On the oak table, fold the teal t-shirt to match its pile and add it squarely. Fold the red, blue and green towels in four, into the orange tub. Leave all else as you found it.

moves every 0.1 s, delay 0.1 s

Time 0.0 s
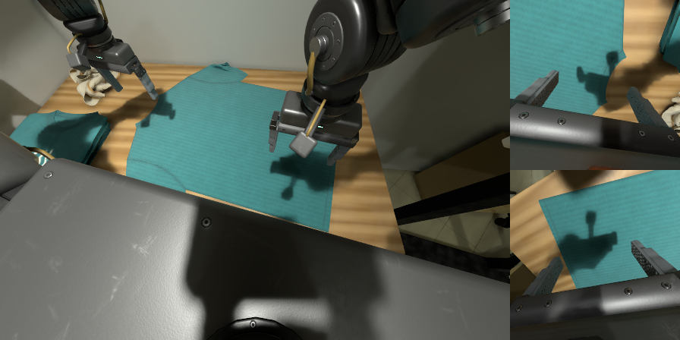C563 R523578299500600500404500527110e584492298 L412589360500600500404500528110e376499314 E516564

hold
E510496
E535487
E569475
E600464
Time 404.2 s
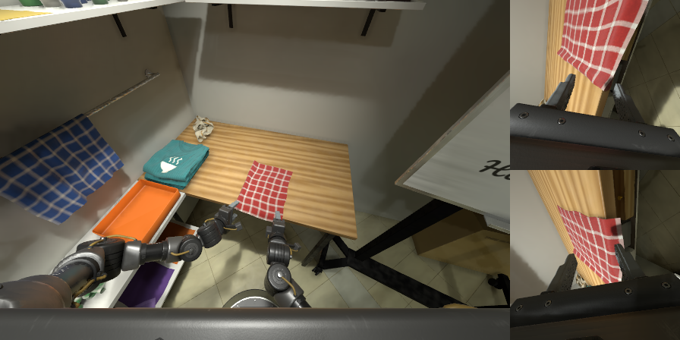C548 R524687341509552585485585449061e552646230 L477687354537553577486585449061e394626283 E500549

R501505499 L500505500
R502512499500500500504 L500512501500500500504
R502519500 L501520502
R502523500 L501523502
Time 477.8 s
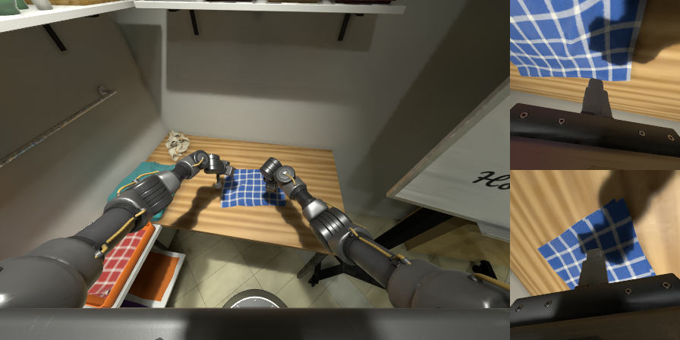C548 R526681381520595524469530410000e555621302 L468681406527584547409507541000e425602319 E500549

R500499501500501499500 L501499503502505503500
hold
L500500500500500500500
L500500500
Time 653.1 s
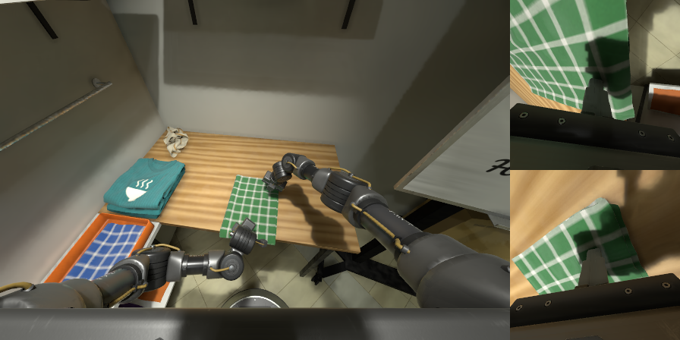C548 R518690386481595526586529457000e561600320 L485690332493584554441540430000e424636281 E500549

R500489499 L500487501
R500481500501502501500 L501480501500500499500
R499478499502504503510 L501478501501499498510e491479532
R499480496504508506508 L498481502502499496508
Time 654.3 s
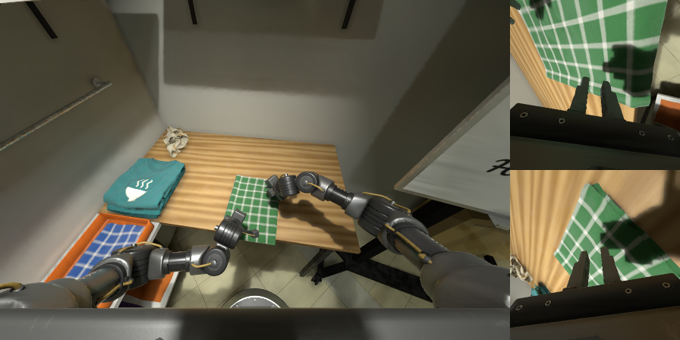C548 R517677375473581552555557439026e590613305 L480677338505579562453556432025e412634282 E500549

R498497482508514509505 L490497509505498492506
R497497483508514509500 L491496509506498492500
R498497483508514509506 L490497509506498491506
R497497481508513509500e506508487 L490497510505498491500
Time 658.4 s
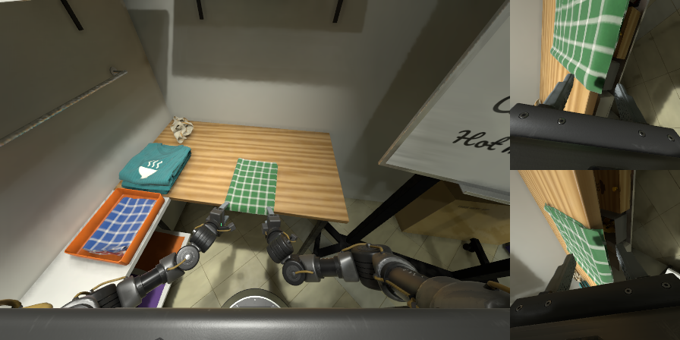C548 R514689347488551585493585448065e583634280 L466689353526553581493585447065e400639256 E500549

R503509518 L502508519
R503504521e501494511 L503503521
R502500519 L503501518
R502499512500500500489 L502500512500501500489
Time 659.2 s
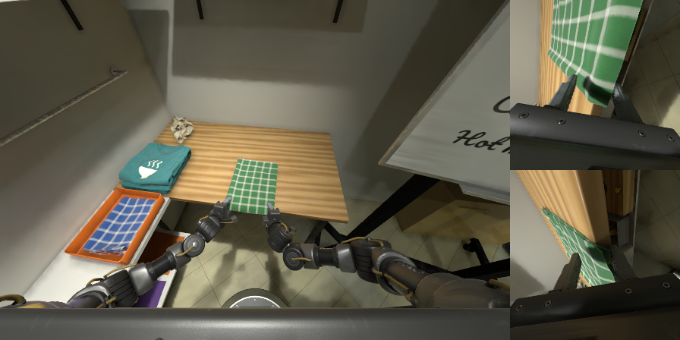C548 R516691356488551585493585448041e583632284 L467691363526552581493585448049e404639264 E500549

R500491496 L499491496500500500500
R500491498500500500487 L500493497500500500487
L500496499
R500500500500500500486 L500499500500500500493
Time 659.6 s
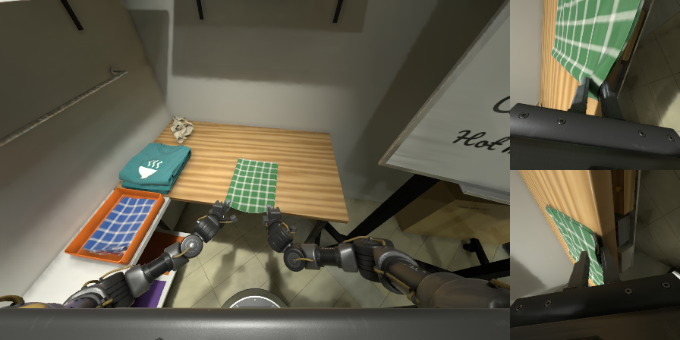C548 R516687355488552585493585447014e585632285 L467688362526553581493585447014e402638263 E500549

R500503500 L500502500500500500493
R500504498 L500504498500500500495
R500503498
hold
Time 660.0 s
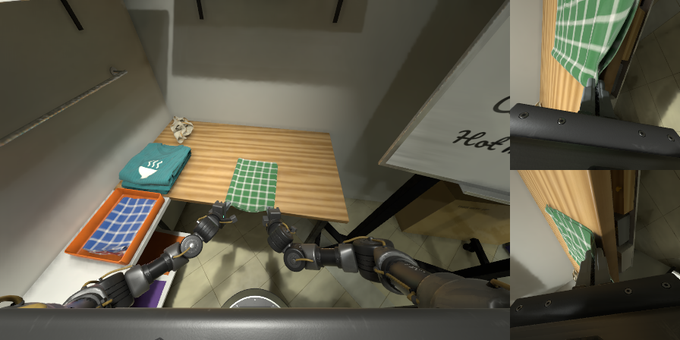C548 R516688355488552585493585447003e585632284 L467688361526553581493585447003e402638262 E500549

hold
hold
hold
R501491502502499500500 L501491502502499500500
R502481504504499500500 L502481503504499500500
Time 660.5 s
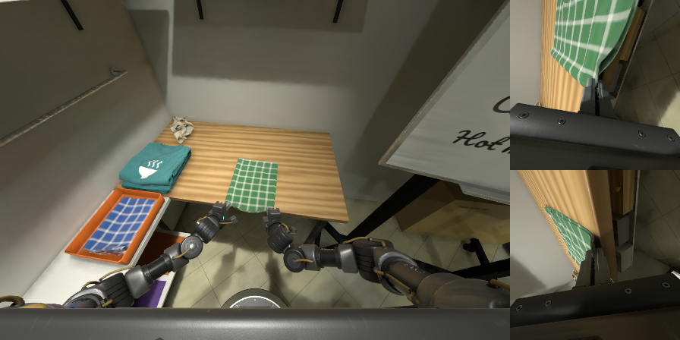C548 R516688355488552585493585447003e584632284 L467688361526553581493585447003e402638262 E500549

R504471507506498500500 L504471504506498500500e499499501
R505464509507498500500 L504464505507498500500
R505460511508498499500e510488513 L504460507508497499500
R505459510508498499500e510488513 L504459507508497499500
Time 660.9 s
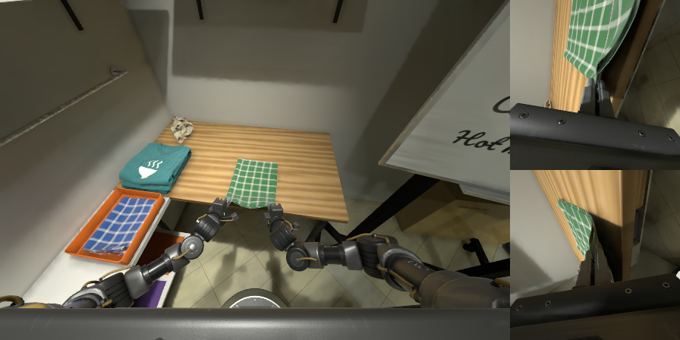C548 R517678357486546588494588453003e588630287 L468678363524547585494588453003e402638262 E500549

R504459510508498499500e510488512 L505459507508497499500
R505459510507498500500e510489511 L504459507507498500500
R505460510507498500500e510489511 L504459506507498500500
R505459510507498500500e509489510 L504459506507498500500
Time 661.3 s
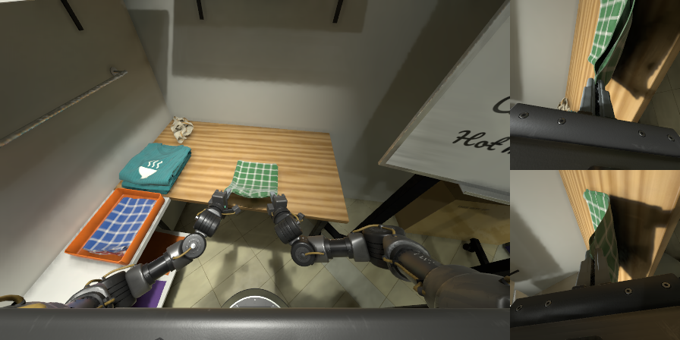C548 R519662361484537591496592462003e592625292 L470662366522538590496593462003e404638264 E500549

R504459510507498499500e508488510 L504460506507498499500
R504459510507498500500e508487510 L504459506506498499500
R504460509506498500500e508490507 L504460506506498499500
R504459509506498500500e509495501 L505459506505498500500
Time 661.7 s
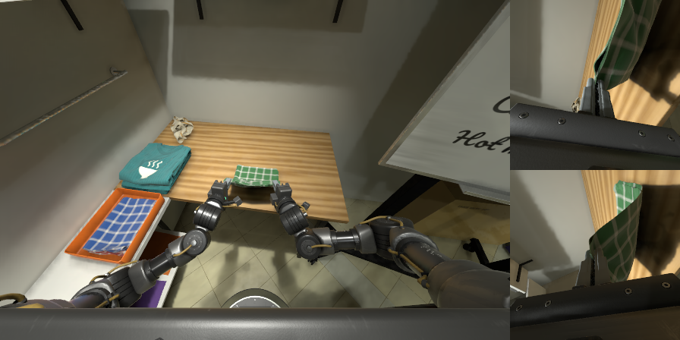C548 R521645365481529594498595470003e596620296 L472645368520530593498595470003e406639266 E500549

R504459509505499500500 L505460506505498500500
R504460508505499500500 L505459505505498500500
R504460508505499499500 L504460505505498499500e515498513
R504460508505499499500 L503460505505498499500
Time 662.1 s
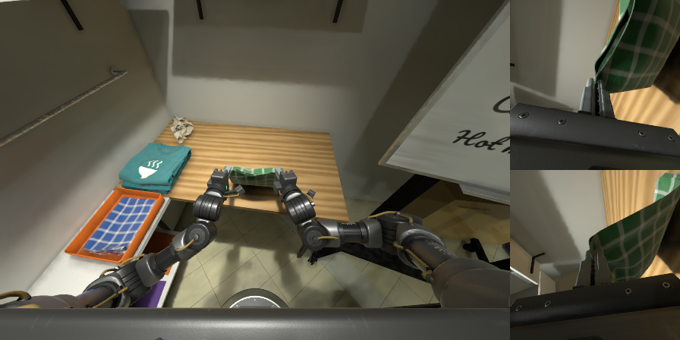C548 R522629368479522595498597477003e599617298 L473629370517523596499597477003e412639271 E500549

R503459507505499500500 L502459505504499500500
R503459506504499500500 L502460503503499500500
R503459504504499500500 L502458503504499500500
R503460504503499500500e503492506 L501461502e521496517
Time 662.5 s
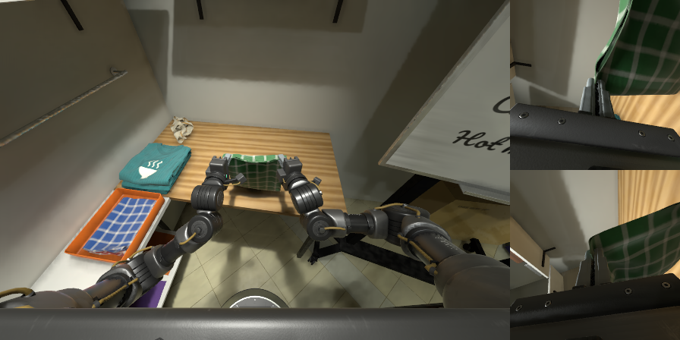C548 R524613371478517596500598483003e601612301 L474613372516518597499598482003e419638276 E500549

R503468503502499500500e502495504 L500467502503499500500e518495516
R502477502502499500500 L500477501
R500488501 L500488501
R500495500
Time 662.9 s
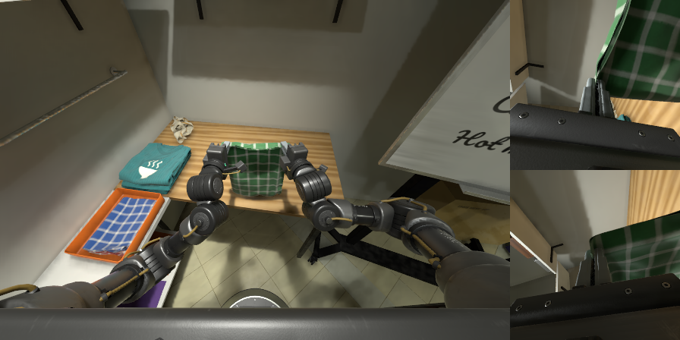C548 R525600372476514596500599485003e602609303 L475600373515514598500599485003e426636282 E500549

hold
hold
hold
hold
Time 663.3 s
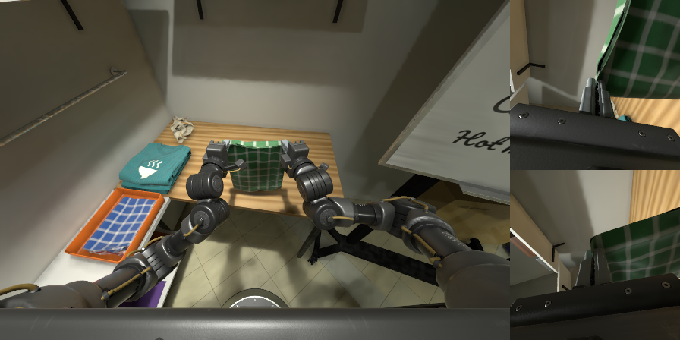C548 R525598372476513596500599486003e602608304 L475598373515514598500599486003e427636283 E500549

L500499500
R499495500e498496501 L500495500e500495500
R499487500e498488501 L500487500e500487499
R500479500e499480500 L500479499e501480499
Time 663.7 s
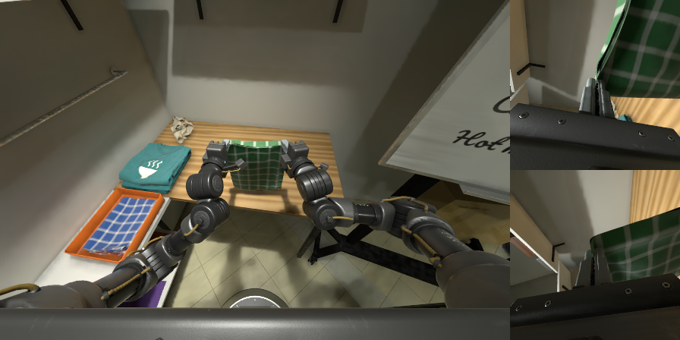C548 R525598372476513596500599486003e602608304 L475598373515514598500599486003e427636283 E500549

R501477499e500478500 L500477499e500478499
R501480499e500480500 L500480499e499479499
R500488500e500487500 L500488500e498487499
L500496500e499495499
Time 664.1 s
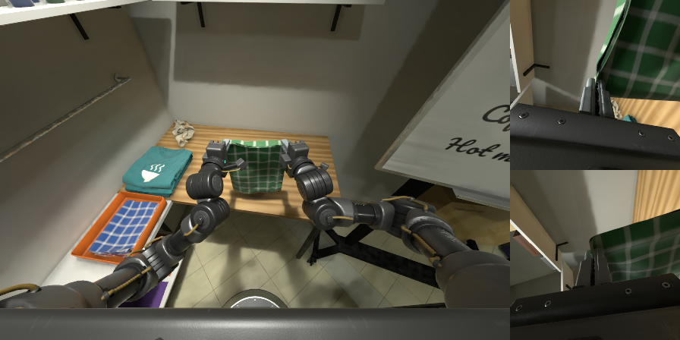C548 R525598372476513596500599486003e602608304 L475598373515514598500599486003e427636283 E500549

hold
hold
hold
R500499499
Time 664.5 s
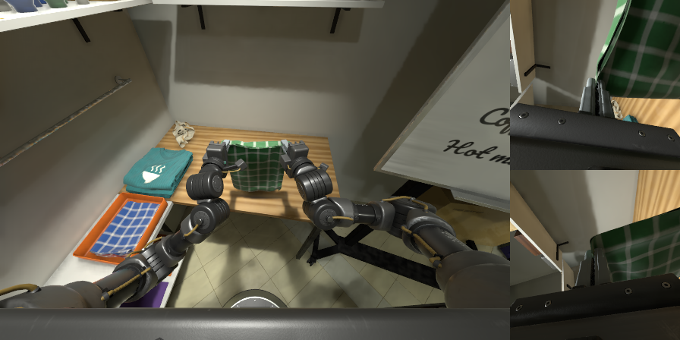C548 R525599372476514596500599486003e602608304 L475599373515514598500599486003e427636282 E500549

hold
hold
hold
hold
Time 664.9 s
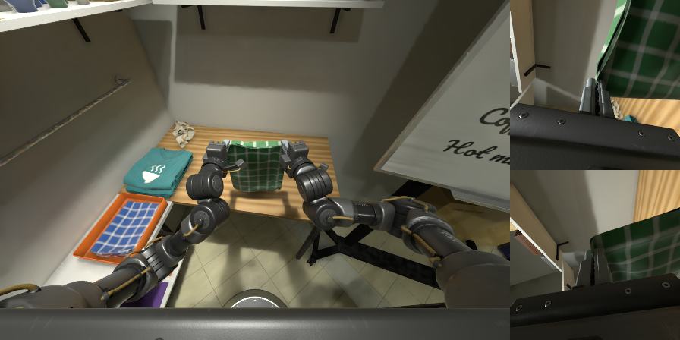C548 R525598372476513596500599486003e602608304 L475598373515514598500599486003e427636282 E500549

hold
hold
hold
hold
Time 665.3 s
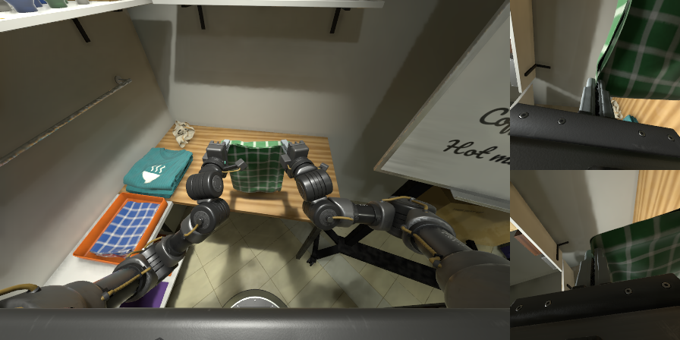C548 R525598372476513596500599486003e602608304 L475598373515514598500599486003e427636282 E500549

hold
hold
hold
hold
Re498504497
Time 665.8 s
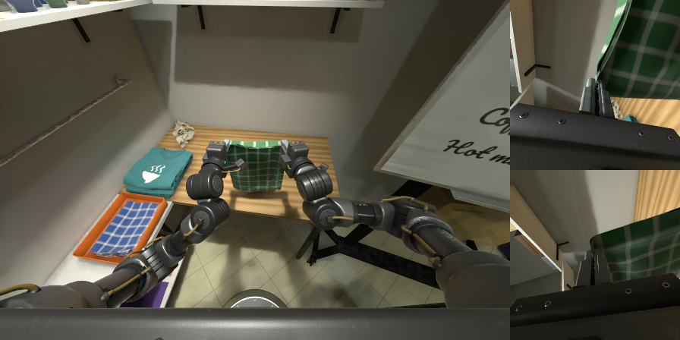C548 R525598372476513596500599486003e602608304 L475598373515514598500599486003e427636282 E500549

Re496514489
Re492524481
Re490529477
Re485535472
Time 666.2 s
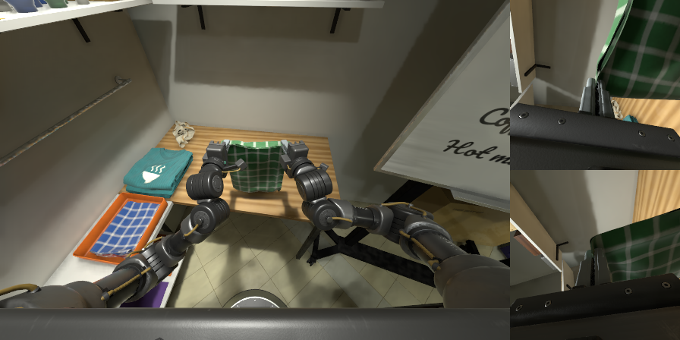C548 R525598372476513596500599486003e601612301 L475599373515514598500599486003e427636282 E500549

Re482535470
R500498500e479533470
Re470543460
Re469537462
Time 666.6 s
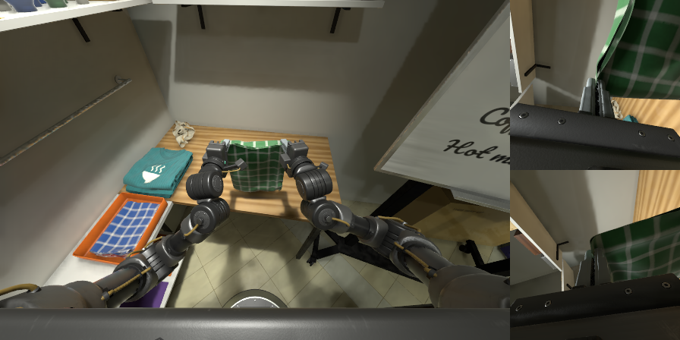C548 R524598372476514596500599485003e596621293 L475598373515514598500599486003e427636282 E500549

Re480519479
hold
hold
hold
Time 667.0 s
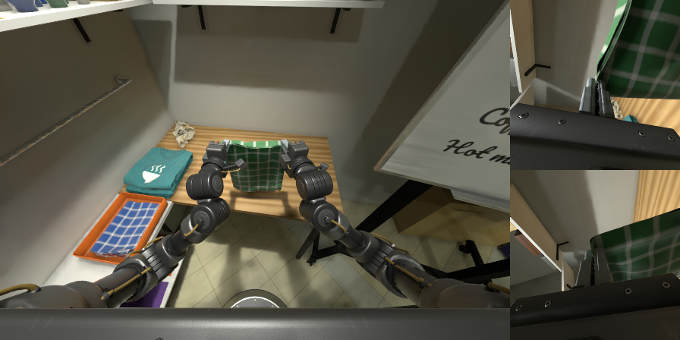C548 R525598372476513596500599486003e588632283 L475598373515514598500599486003e427636283 E500549

hold
hold
hold
hold
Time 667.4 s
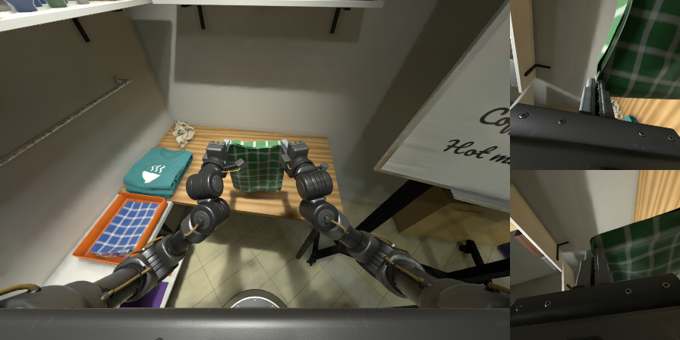C548 R525598372476513596500599486003e588632283 L475598373515514598500599486003e427636282 E500549

hold
hold
B501500500
B507500498
B517500494
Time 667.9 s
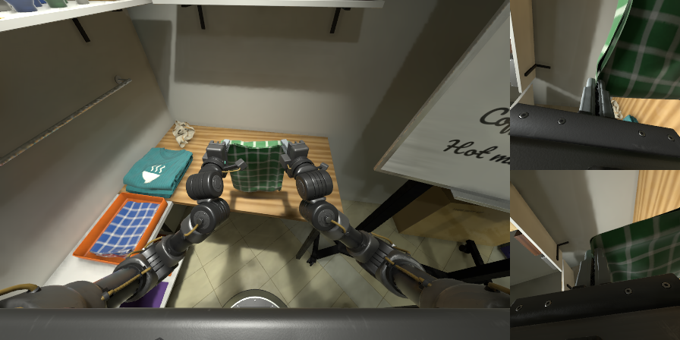C548 R525598372476513596500599486003e588632283 L475598373515514598500599486003e427636282 E500549

B528500491
B537500488
B546499485
B552499482
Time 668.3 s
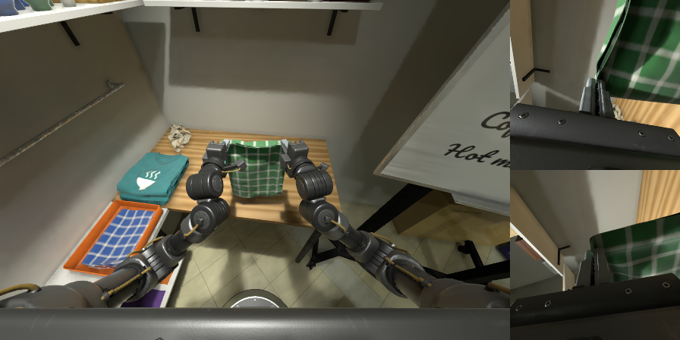C548 R525598373476513596500599486003e588632284 L475598373515514598500599486003e427636283 E500549

B558499481
B562499481
B566499479
R501501501 B568499478
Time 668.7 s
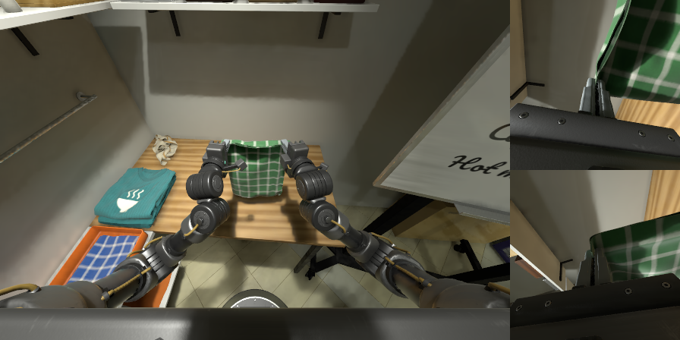C548 R525598372476513596500599486003e588632283 L475598373515514598500599486003e427636283 E500549

B568498478
B566499479
B562499481
R499498498 B556499482
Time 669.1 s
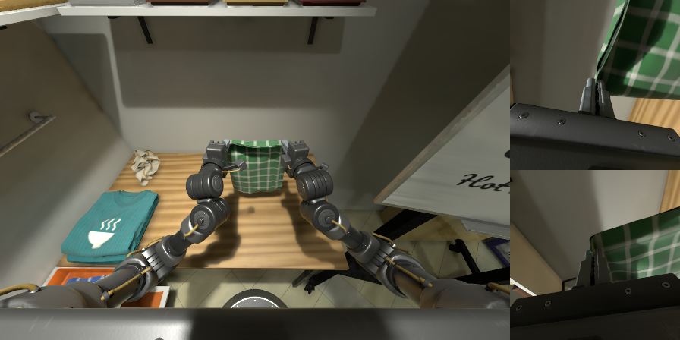C548 R525599372476514596500599486003e588632282 L475599373515514598500599485003e427636282 E500549

B550499483
B541499487
B534499490
B524500494
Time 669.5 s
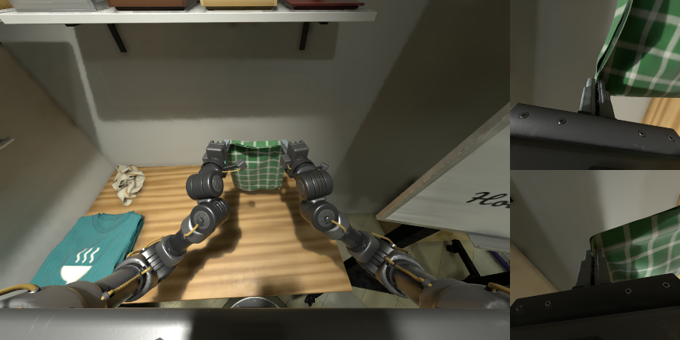C548 R525598372476514596500599486003e588632282 L475599373515514598500599485003e427636282 E500549

B514500497
B504500499
B500500504
B499500511
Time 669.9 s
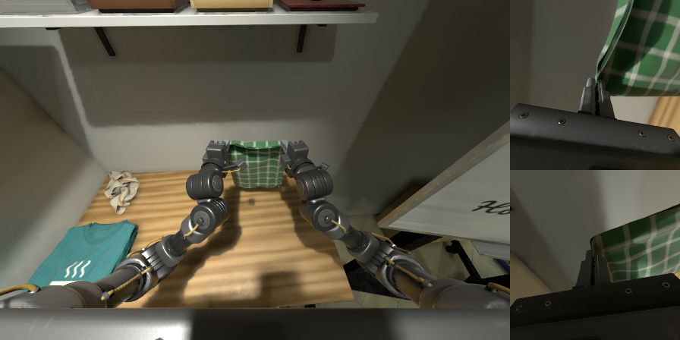C548 R525599372476514596500599486003e588632282 L475599373515515598500599485003e427636281 E500549

B500500518
B500500525
R498501502 L498501502 B500500532
B500500537
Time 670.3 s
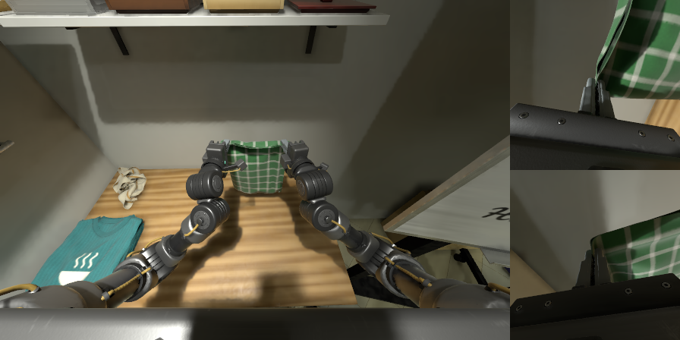C548 R525598372476513596500599486003e588632283 L475598373515514598500599486003e427636282 E500549

B500500542
B500500548
R500500500 B500500554
L499500500 B500500560
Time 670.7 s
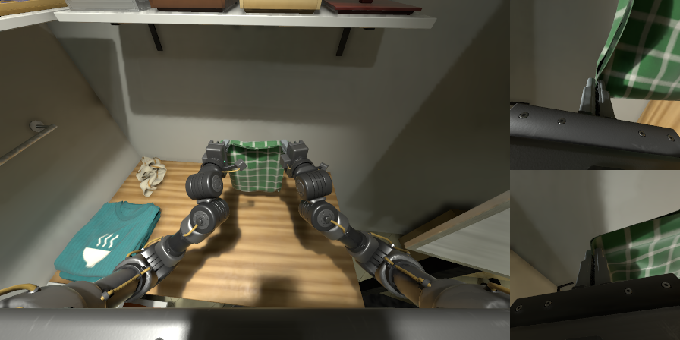C548 R524598372476513596500599486003e587632283 L474598373515514598500599486003e427636283 E500549

R499500501 B500500563
B500500566
R499499499 B500500572
B500500575
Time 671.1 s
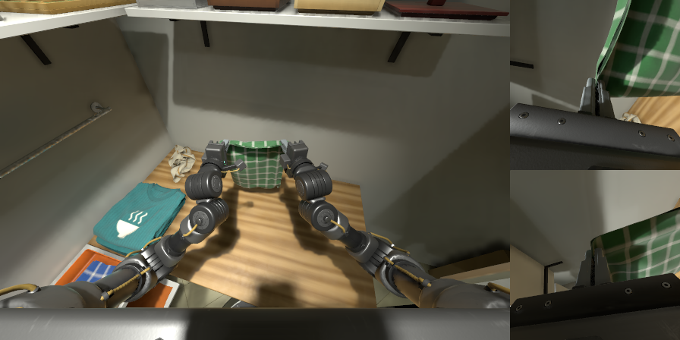C548 R524598372476513596500599486003e587632283 L474598373515514598500599486003e426636282 E500549

B500500577
B500500580
B500500582
R499499499 B500500582
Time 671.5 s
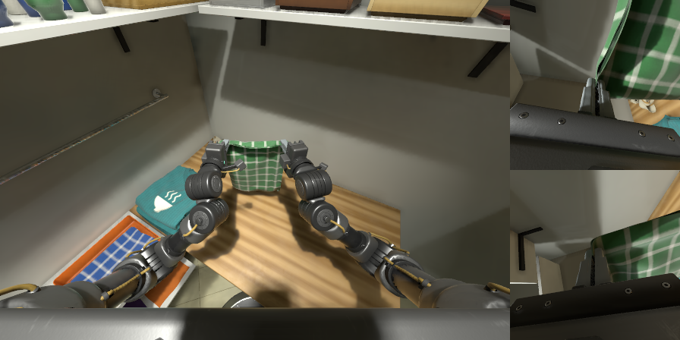C548 R524598372476513596500599486003e587632283 L474598373515514598500599486003e426636282 E500549

B500500584
L499500499500499500500 B500500584
B500500584
B500500584
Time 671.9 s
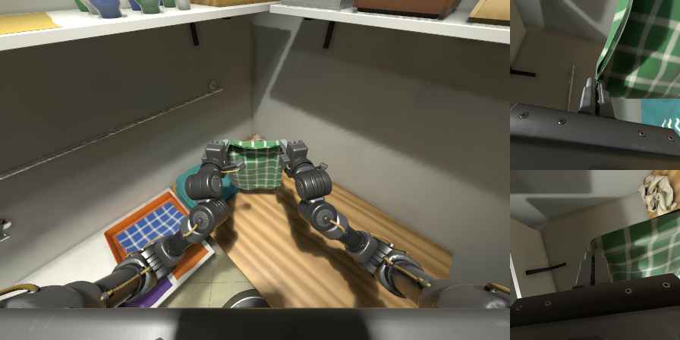C548 R524598372476513596500599486003e587632283 L474598373514514598500599486003e427636282 E500549

B500500582
B500500580
B500500577
L501499500 B500500575
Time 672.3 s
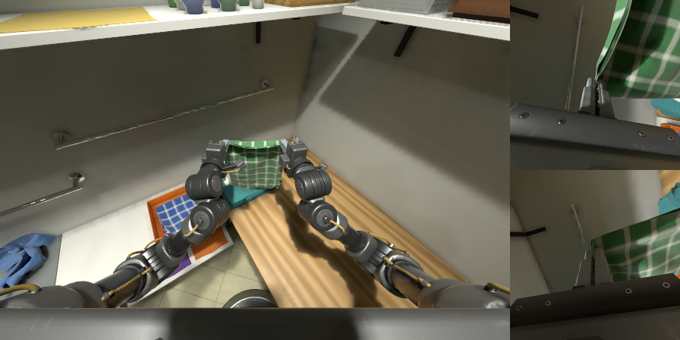C548 R524598372476513596500599486003e587632283 L474598373514514598500599486003e427636282 E500549

B500500572
B500500567
B500500563
B500500559
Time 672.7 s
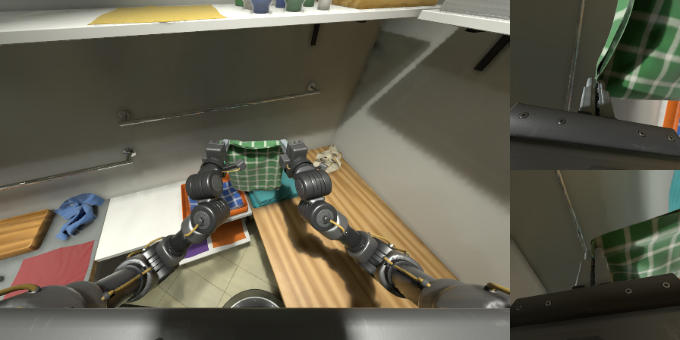C548 R524598372476513596500599486003e587632283 L474598373514514598500599486003e428636282 E500549

B500500553
R501500500 L501500499 B500500548
B500500543
B500500537
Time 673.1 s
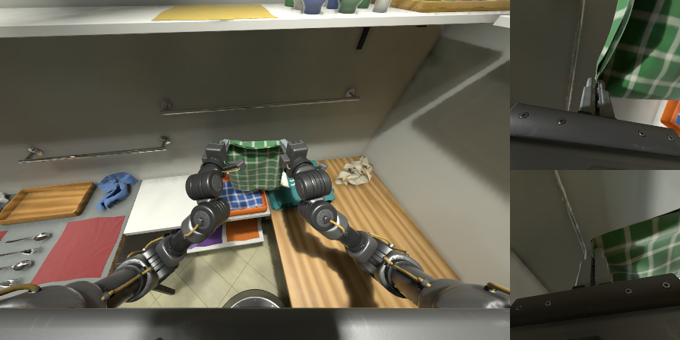C548 R524598372476513596500599486003e587632283 L474598373514514598500599486003e428636282 E500549

R501500499 B500500530
B500500525
L501499500 B500500518
R502499499 L502499500 B500500511
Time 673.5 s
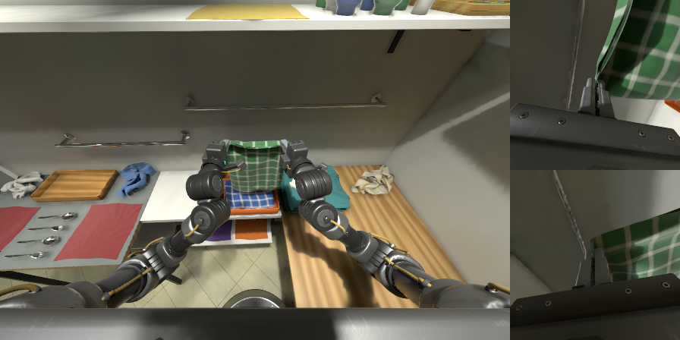C548 R525598372476513596500599486003e588632283 L474598373514514598500599486003e428636282 E500549

B500500505
R501500500 L501500500
hold
hold
